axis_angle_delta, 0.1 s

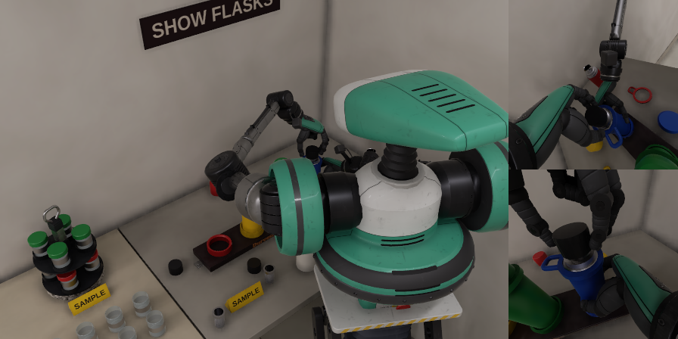R 545 35 94, 0 72 -69, 100 0 0, 52, tips 16 12 124, 24 78 125, 7 80 125, -10 43 56, -22 41 51. L 546 37 214, 0 1 -100, -14 99 1, 46, tips 14 -14 124, 23 -76 126, 6 -74 126, -10 -41 57, -22 -41 51. Base. Camera -723 358 1116, 80 -8 -60, -13 -99 -3

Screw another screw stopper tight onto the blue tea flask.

right position: 0.0 0.0 0.0; rotation: 0.99 -0.08 0.14 0.1; gripper: 3.7; thumb: 0.2 3.6 -0.9; index: -0.2 -1.8 -0.3; middle: 0.0 -1.6 -0.4; ring: 0.0 0.0 0.0; little: 0.1 0.0 0.1
left position: 0.0 -0.1 0.0; rotation: -0.02 -0.01 1.00 27.8; gripper: 5.6; thumb: 0.1 0.3 0.0; index: 0.0 -0.6 0.0; middle: 0.0 -1.0 -0.1; ring: 0.0 0.1 0.5; little: 0.1 0.1 0.5
base: 0.0 0.0 0.0
